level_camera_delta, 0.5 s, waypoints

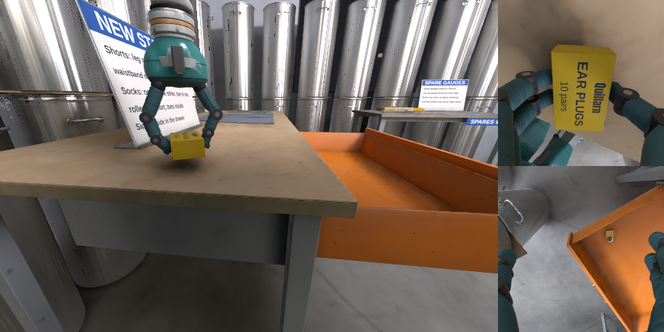R 401 -205 121, 0 100 0, -82 0 57, 126, tips 0 -75 146, 12 74 147, -12 74 147. L -108 68 313, 0 100 1, 93 0 38, 45, tips 0 31 145, 12 -31 146, -12 -31 146. Base. Head 34 20. Camera 912, 0 34 94, 100 0 0

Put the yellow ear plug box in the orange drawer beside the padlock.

L687490507499529499485t500489498i500509498m500509498 B500500500
